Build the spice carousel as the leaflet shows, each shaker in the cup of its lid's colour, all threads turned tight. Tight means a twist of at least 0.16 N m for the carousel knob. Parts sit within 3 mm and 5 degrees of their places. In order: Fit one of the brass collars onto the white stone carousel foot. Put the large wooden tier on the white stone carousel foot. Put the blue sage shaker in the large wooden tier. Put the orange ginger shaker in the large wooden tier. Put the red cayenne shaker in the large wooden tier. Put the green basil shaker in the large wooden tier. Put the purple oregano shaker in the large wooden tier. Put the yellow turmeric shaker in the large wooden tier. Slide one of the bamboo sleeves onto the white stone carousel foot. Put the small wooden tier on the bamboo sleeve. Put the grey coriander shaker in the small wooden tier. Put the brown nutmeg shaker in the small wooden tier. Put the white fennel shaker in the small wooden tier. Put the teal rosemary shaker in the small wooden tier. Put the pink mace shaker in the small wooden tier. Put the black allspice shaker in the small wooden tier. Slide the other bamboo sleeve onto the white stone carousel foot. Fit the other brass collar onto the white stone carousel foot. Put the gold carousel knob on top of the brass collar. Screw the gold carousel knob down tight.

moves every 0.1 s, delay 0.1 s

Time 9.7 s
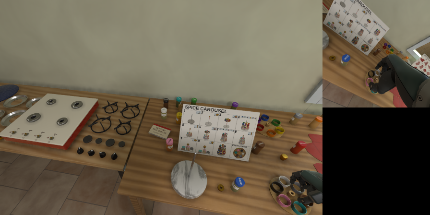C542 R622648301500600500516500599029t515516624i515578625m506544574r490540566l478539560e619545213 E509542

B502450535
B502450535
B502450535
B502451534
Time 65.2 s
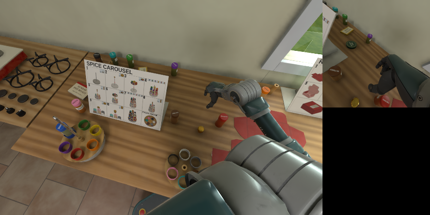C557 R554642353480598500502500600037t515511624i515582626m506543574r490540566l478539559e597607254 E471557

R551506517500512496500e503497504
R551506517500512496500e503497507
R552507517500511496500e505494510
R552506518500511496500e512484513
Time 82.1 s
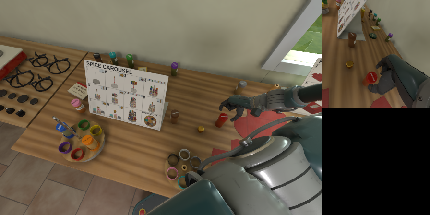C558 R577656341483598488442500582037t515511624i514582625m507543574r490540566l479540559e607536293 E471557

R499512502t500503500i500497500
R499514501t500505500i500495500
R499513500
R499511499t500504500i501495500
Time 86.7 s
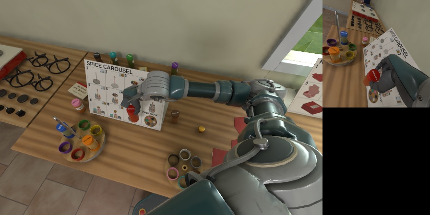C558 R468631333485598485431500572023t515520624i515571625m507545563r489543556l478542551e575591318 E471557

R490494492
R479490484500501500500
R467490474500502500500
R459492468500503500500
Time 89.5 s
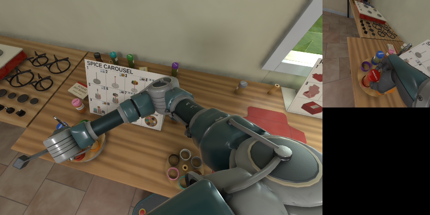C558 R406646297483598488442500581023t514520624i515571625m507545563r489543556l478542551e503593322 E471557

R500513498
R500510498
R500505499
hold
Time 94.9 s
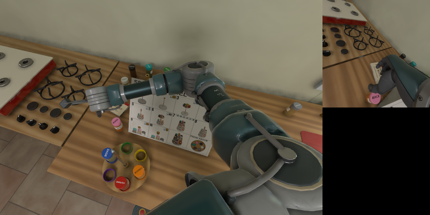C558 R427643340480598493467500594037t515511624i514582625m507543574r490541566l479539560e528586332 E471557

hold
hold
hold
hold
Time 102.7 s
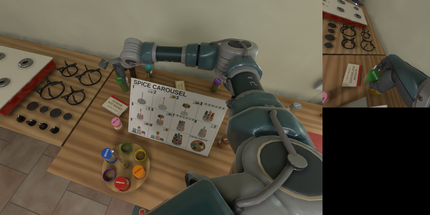C558 R449629371489599492439499579023t515520624i515571625m507545562r490542556l478542551e551571336 E471557

R493503444498484501500
R499505444498484501500
R504506444498484501500
R508507444498484501500
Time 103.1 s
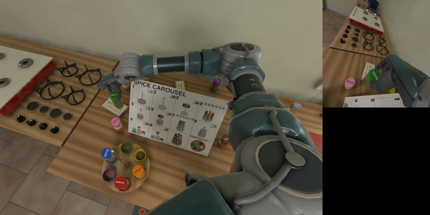C558 R448631347490599488422500563023t515520624i515571625m507545562r490542556l478542551e554572335 E471557

R511508444498483501500t501520495
R514509445498484501500
R514508446498484501500e514501495
R515508446498483501500e511501495
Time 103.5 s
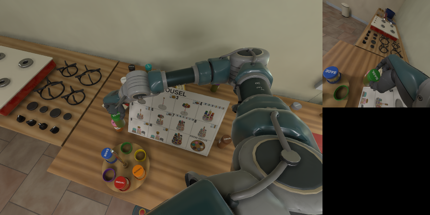C558 R453634324492598483410500543023t515520624i515571625m507545562r490542556l478542551e560575332 E471557

R513510451499485500500e509503496
R511513459499488500500
R507513472499491500500
R504511485499495500500
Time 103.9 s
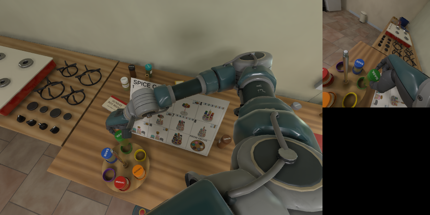C558 R458639305495598480403500524023t515520624i515571625m507545562r490542556l478542551e563576331 E471557

R501507493
R500503497
hold
hold
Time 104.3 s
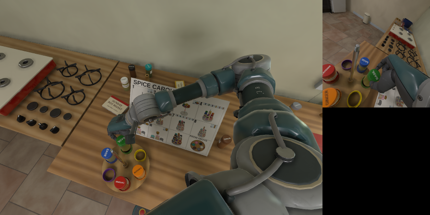C558 R459642303495598480402500521023t515520624i515571625m507545562r490542556l478542551e564578330 E471557

hold
R500500499
R500501500
hold
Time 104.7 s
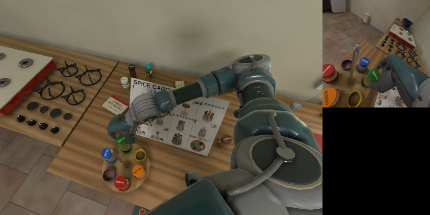C558 R459642303495598480402500521023t515520624i515571625m507545562r490542556l478542551e564578330 E471557

hold
R499499499
hold
R499500499
R499503498
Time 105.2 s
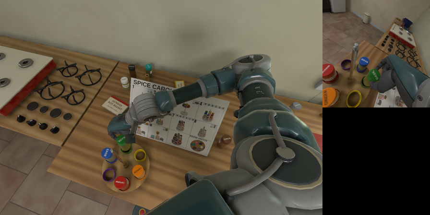C558 R459642304495598480402500521023t515520624i515571625m507545562r490542556l478542551e564578330 E471557

R499507497
R499508497
R499509498
R500511499
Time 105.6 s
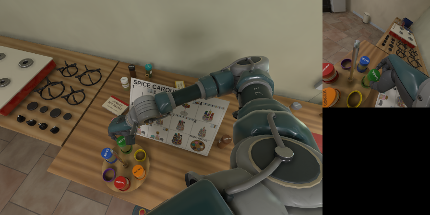C558 R459645303495598480402500521023t515520624i515571625m507545562r490542556l478542551e563580330 E471557

R500513499
R500511499
R499508499
R500504499
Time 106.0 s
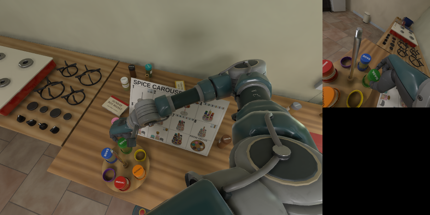C558 R459650303495598480402500521023t515520624i515571625m507545562r490542556l478542551e563582329 E471557

hold
hold
hold
R499500499t500510498i502490498
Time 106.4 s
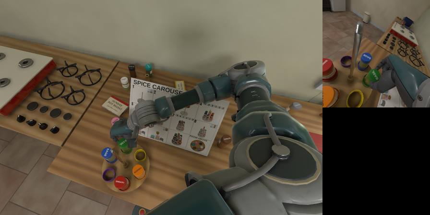C558 R459651303495598480402500521023t515520624i515571625m507545562r490542556l478542551e563583329 E471557

Rt499500500i500499500
R499499499500501500500t500499500i500501500
R500499498t501499500i500502500
Rt501499500i500502500
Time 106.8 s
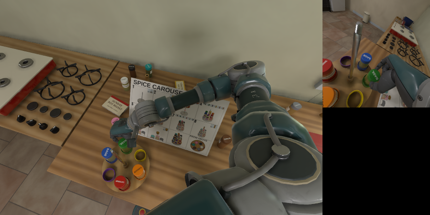C558 R459651303495598480402500522026t514518624i515573626m507545562r490542556l478542551e563583328 E471557

R500498499t501498500i500502500
R499492499t500493500i500508500m500499504r500500503l500498503
R499487499t500494500i500507500m500498507r500499504l500499503
R500487499t500496500m500499508r500497504l501498505
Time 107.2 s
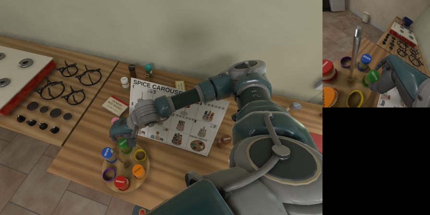C558 R459649303495598480402500522032t515514624i515578626m507545565r490542558l478541552e563582329 E471557

R501489499t500499500i500501500m500500507r500498505l501500503
R505484503501502500500t500499500i500501500r500499505l500500503
R512476508501504499500m499500503l500500503
R522471516501508499500r500500502l500500502
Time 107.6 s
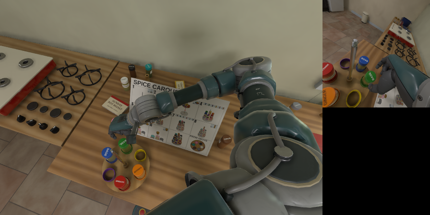C558 R460642305495598480403499524036t515512624i515581626m507544573r490540564l478540557e565579329 E471557

R531471523501511500500r500500502
R537471527501513500500l500499501
R538472528502513499500l501499501
R537473528502513499500
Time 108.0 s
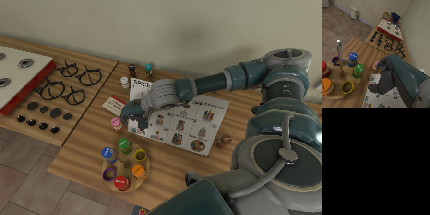C558 R474630316492598483408499540036t515511624i515582626m506544574r490540566l478540559e579570324 E471557

R536474528502513499500
R537474529502513498500
R538475529501513498500
R538477529501514499500
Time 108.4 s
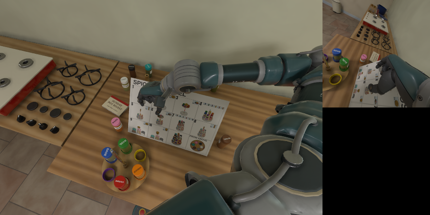C558 R489619329491599487417500556036t515511624i515582626m506544574r490540566l479539559e594560314 E471557

R538478531502514499500
R539482532502514498500
R540486533501514498500
R540492533501514498500
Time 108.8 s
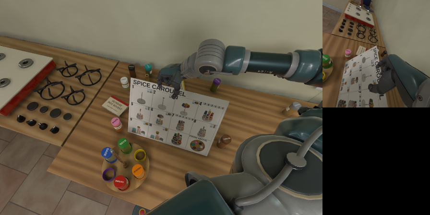C558 R506611343490599491431500572036t515511624i515582626m506544574r490540566l479539559e604553302 E471557

R541497533502515498500
R541504533502515498500
R540511532501515498500
R539518531501515498500e503500494
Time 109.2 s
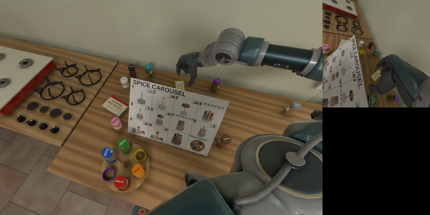C558 R523611358491599495448500585036t515511624i515582626m506544574r490540566l479539559e608550295 E471557

R538522530501515498500e502502497
R537524528502515498500e500502501
R537526527502515498500e499502504
R536528527501515498500
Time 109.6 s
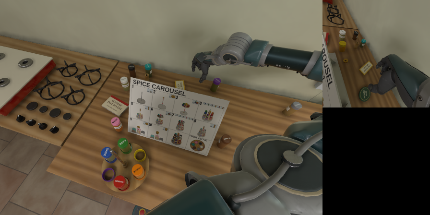C558 R540620371493600498468500595036t515511624i515582626m506544574r490540566l479539559e609550293 E471557

R536528527501515498500
R536528527501514497500
R537527527501514497500
R536527526500515498500
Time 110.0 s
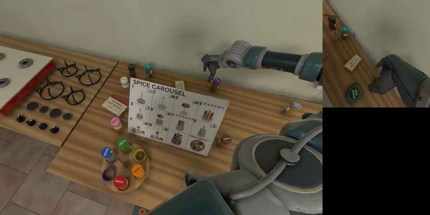C558 R555633383496600500489500599036t515511624i515582626m506544574r490540566l479539559e607552297 E471557

R536527526500515498500
R536528527501515498500
R534529525501514498500e485511521
R527527520500511498500
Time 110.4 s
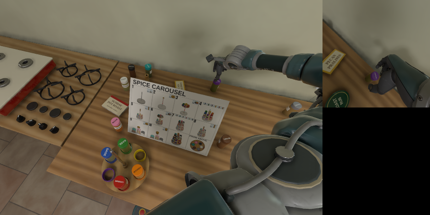C558 R571645395498600500511500599036t515511624i515582626m506544574r490540566l479539559e602556303 E471557

R519522515500508498500
R510518506
R504512501501502499500
hold
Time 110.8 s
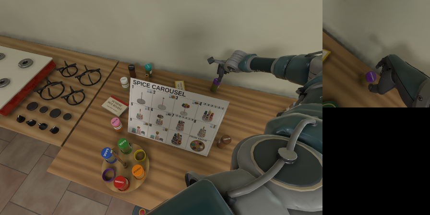C558 R579655401500600499520501598036t515511624i515582626m506544574r490540566l479539559e597560310 E471557

R499501499
hold
hold
hold
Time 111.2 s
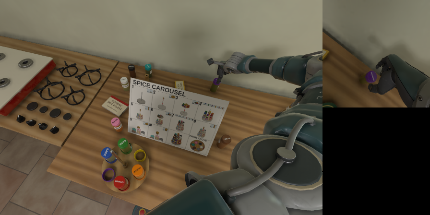C558 R579656401501600500521500598036t515511624i515582626m506544574r490540566l479539559e596561311 E471557

hold
R499498497
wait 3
R502505500
R505511502t500503500i500497500
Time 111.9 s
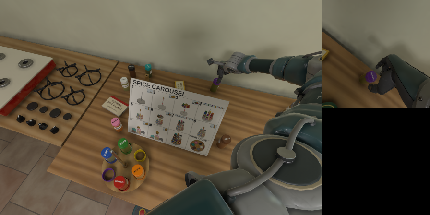C558 R579656401501600500521500598036t515511624i515582626m506544574r490540566l479539559e596561310 E471557

R505514501t500505500i500495500
R502513500i500495500
R500511498t500504500i500495500
R500508497t500504500i500494500
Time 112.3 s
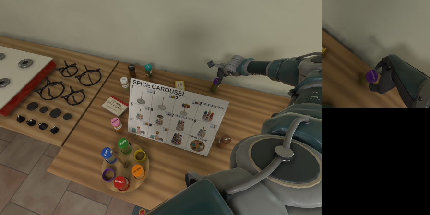C558 R580661402500600500521500598030t515515624i515578626m506544574r490540566l479539559e594564312 E471557

Rt500504500i500494500
Rt500504500i500494500
Rt500504500i500499500
Rt501505499i501493498r500500499
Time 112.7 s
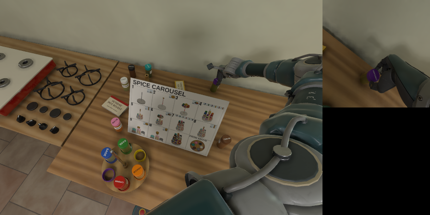C558 R581663402501600500521500598024t515519625i515573626m506544574r490540566l479539559e593565313 E471557

Rt501511498i502487497m500500497r500500497l500500498
Rt501516496i502482495
Rt501517496i502483496m501500497r500500497l501500497
Rt501518496i502482496m501500497r500500497
R499498498m500500497r500500497l501501498
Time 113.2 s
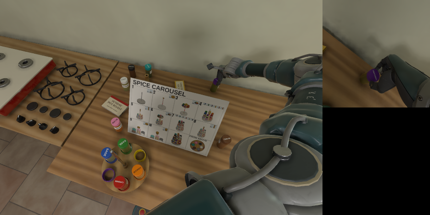C558 R581664402501600500521500598022t515520624i515571625m506544571r490540563l479539557e593565313 E471557

R499494498m500500497r500500497l500500498
R499490498t502519496i502481495m500500497r500500497l500500498
R499490499m500500497l500500498
R499489498m500500497r500501498l500501498
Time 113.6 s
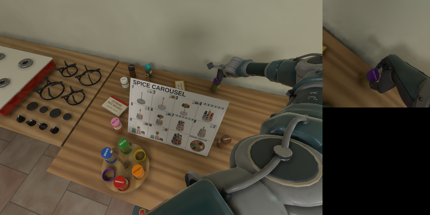C558 R581662402501600500521500598022t515520624i515571625m506544567r491540560l479540554e594564312 E471557

R496481496500499500500
R491470493500498500500m500501498r499501498l500501498
R481461487500497500500
R473458482500495500500
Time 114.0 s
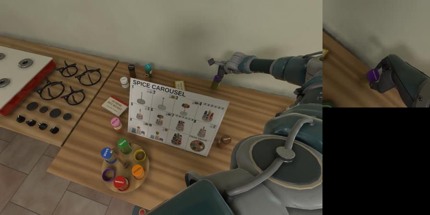C558 R579654401500600500520500598022t515520624i515571625m506544564r490540558l479541552e597561309 E471557

R467458479500494500500r500502499l500501499
R464461477500494500500
R462463477500493500500
R462464477499493500500
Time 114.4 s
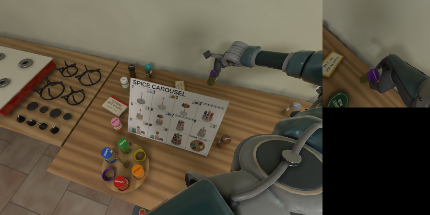C558 R566637393501600501512499599023t515520624i515571625m506545563r490542556l478542551e603555303 E471557

R462464477499493500500
R463464477500493500500
R463464477500493500500
R462463477499493500500
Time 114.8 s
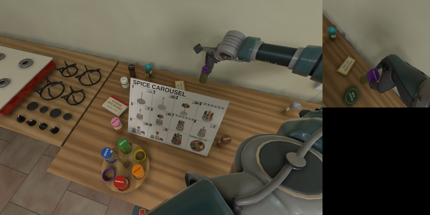C558 R551622384501600501502499600023t515520624i515571625m506545563r490542556l478542551e605552299 E471557

R462464476499493500500
R461466476500493500500
R460468475500493500500
R459469474500493500500
